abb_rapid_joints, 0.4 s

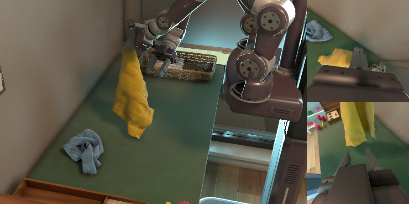R joints 18 32 49 85 -100 -59 18, 452 -120 984, 26 81 -53, 95 -31 0, 50. L joints -17 -12 55 93 0 -6 -139, 523 44 1161, 73 -23 -64, 17 -85 50, 2. Torso joints 804. Base. Camera 127 1312 1744, 19 -83 -53, -97 -24 2
T_ROB_R: MoveAbsJ [18.4,31.6,48.5,84.7,-99.7,-59.5,17.5], vmax, fine, tool0;
T_ROB_R: g_MoveTo 49.9;
T_ROB_L: MoveAbsJ [-17.3,-12.5,55.1,93.4,0.0,-6.5,-139.3], vmax, fine, tool0;
T_ROB_L: g_MoveTo 1.9;
Set_torso [803.5];
Set_base [0.0,0.0,0.0];

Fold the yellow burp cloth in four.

T_ROB_L: MoveAbsJ [-17.8,-15.2,60.0,94.5,1.2,-18.6,-154.7], vmax, fine, tool0;
T_ROB_L: g_MoveTo 0.0;
